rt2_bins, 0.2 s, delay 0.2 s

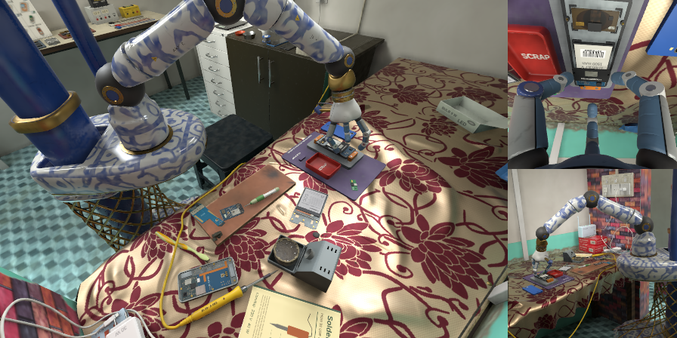R 688 -39 60, 22 -26 -94, 96 24 15, 64, tips 0 -40 147, 35 20 147, -34 20 147. Base. Camera 385 -590 541, 0 71 -71, 100 -6 -6

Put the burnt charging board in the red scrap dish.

0 128 128 135 129 128 127 142 128 129 128 127 128 128 129 128 128 128 128 128
